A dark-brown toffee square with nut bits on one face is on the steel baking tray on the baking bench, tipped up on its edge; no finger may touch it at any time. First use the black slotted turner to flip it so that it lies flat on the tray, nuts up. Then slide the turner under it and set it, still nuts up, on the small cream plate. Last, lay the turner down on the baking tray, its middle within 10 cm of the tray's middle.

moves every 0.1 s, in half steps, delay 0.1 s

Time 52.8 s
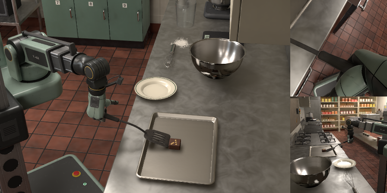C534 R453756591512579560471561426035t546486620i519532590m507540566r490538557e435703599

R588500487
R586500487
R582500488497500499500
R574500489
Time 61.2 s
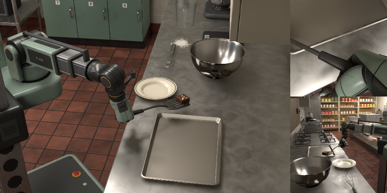C534 R468762599482575563544564437035t546486620i519532590m507540566r490538557e443709600

R494496514502450499500
R499496511502450499500
R501496510500452500500
R505496509500454500500
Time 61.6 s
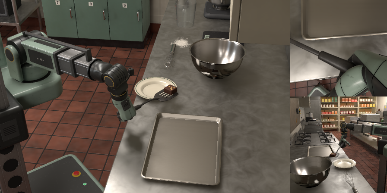C534 R466762601464575556561564453035t546486620i519532590m507540566r490538557e446709600

R507496508500458500500
R506496506502464499500
R506496505502470499500
R504498505502476499500
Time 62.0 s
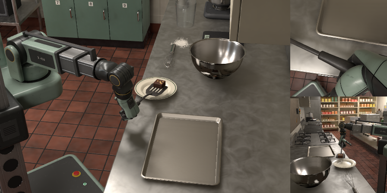C534 R467762601452575545570564469035t546486620i519532590m507540566r490538557e450709600

R504498505500482500500
hold
hold
hold
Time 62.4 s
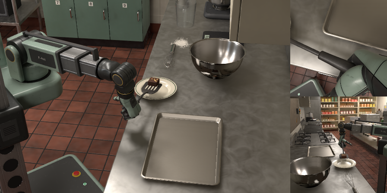C534 R467762602449575542572564473035t546486620i519532590m507540566r490538557e452709600

R503496503496500499500
R504494507490500501500
R506492513483500505500
R508488518479500507500
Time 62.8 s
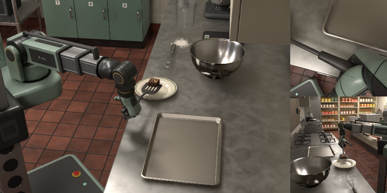C534 R467761602448576538571564470035t546486620i519532590m507540566r490538557e453708603

R510482520475500508500
R510474520473500509500
R508464518473500509500
R506456513477500507500
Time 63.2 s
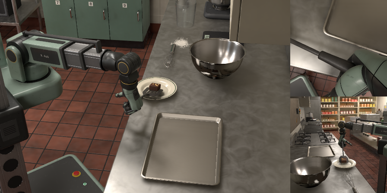C534 R469757605443579525567562459035t546486620i519532590m507540566r490538557e456704612

R500456500481500506500
R496464487487500504500
R490472476491500505500
R488478468493498504500
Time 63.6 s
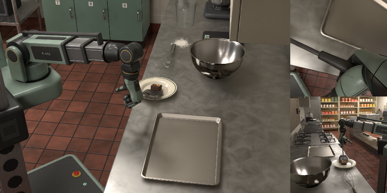C534 R467751602441579518565560454035t546486620i519532590m507540566r490538557e457699616

R489482466494498502500
R489484466494500502500
R493488477
R496492489
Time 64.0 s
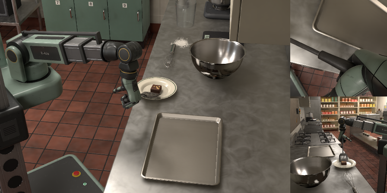C534 R466749597440578516565559452035t546486620i519532590m507540566r490538557e456697612

hold
hold
hold
R496488489502500499500
R493476473506500498500
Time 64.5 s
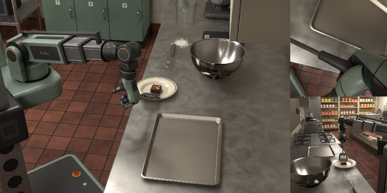C534 R465748596440578516565559452035t546486620i519532590m507540566r490538557e456696612

R500466448511502496500
R512468427513502496500
R541484411513506494500
R568504405511508494500
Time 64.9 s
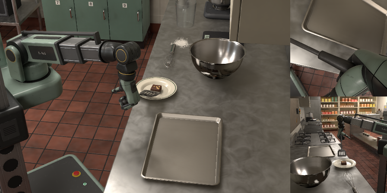C534 R467743586442579522566561455035t546486620i519532590m507540566r490538557e457692599

R587518403509510495500
R593522403508510498500
R596524404507512496500
R596524404507512496500
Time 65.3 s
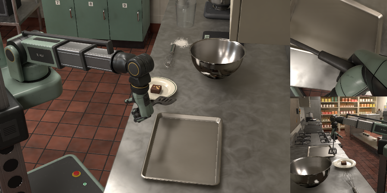C534 R484748567446578530564562454035t546486620i519532590m507540566r490538557e472694580

R596524404507512496500
R594522405507510496500
R590526408507510496500
R586530414506510494500
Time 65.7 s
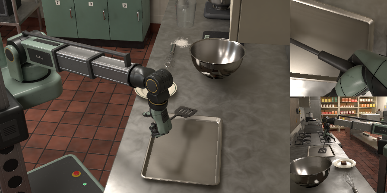C534 R500752551449578537562563453035t546486620i519532590m507540566r490538557e486698561

R563540436
R538550463
R517552486499502498500
R506544498
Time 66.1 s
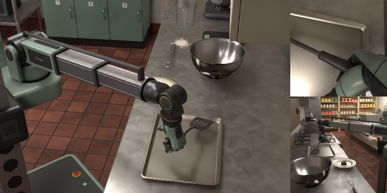C534 R507759545451578540562563453035t546486620i519532590m507540566r490538557e494704552

R503534501
R501524502
hold
hold
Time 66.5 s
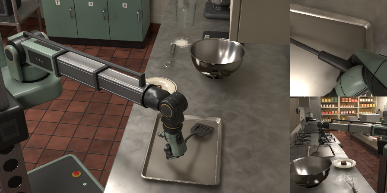C534 R507765544451578540561563452035t546486620i519532590m507540566r490538557e494709552

hold
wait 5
Rt481516505i500502506m500500509r500500508
Rt481526506i501503507m500501509
Rt481526505i501505508m501502510r500500509
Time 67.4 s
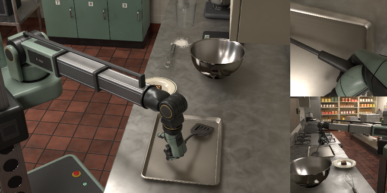C534 R507765544452578540562562452022t531500625i520534595m507539573r490538563e494709552

Rt482515502i501505507m501503510r500501509
R501498504t487509501i500503506m500504510r500502509
Rt492506500i500499503m499504510r500502509
Rt499506499i499495500m499501507r499503509
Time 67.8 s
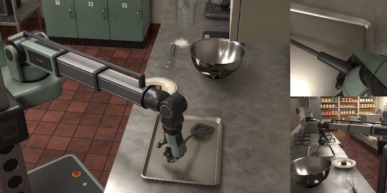C534 R507765545452578540562563452010t514516627i520538603m507543583r490539573e494709552

Rt500506499i498493499m499499505r499502508
Rt501506498i498493498m499498503r500500505
Rt501506499i498497501m500498504r500498504
Rt501504499i500503505m500499504r501498503
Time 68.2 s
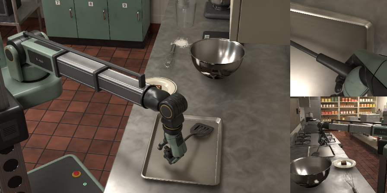C534 R507765545452578540562562452000t515524625i518530602m506542591r490540583e494709552

Ri502510510m500499505r500498504
Ri502512510m500500505r500499504
Ri502513509m500500505r500499504
R501498502499500498500i500513508m499500505r500500505
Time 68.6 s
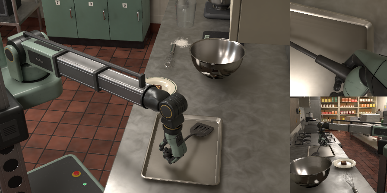C534 R507765545452578540562562452000t515526625i520541613m506541597r490538588e494709552

R503502501494500489500i499508506m499500505r500500505
R506506500488502476500i499501502m499501505r500500505
R508510499483502466500i500492499m500501505r500500505
R511512496478502457500i501492499m500501505r500500505
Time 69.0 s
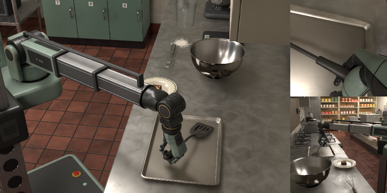C534 R508766544458583537566556450004t515527625i520550620m505542603r490538594e489710554

R511514494471502457500i501492499m500501505r500501505
R513514494468502458500i500494499m500501505r500501505
R510510493465502463500i500500502m499502505r500501505
R508506493469502468500i500507504m500502505r500502505
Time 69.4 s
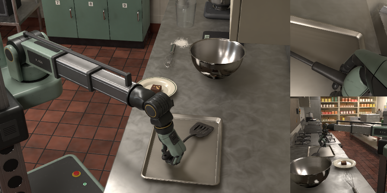C534 R511769542480595523576530442001t515527625i521541619m505544610r490539601e478714562

R505502496479502479500i500512504m500503505r500502505
Ri499508502m499503505r499502505
R503500501495500497500i500503500m499503505r500502504
Ri500498499m499503504r500502504
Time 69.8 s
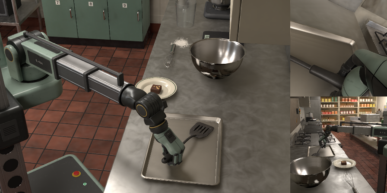C534 R512770541491599512578514439008t515527625i520552623m504548618r489542609e475716566

Ri500497498r500502504
Rr500501504
Rt500504500i501513504m500513506r498520510
Rt500501500i501517504m500517505r498526508
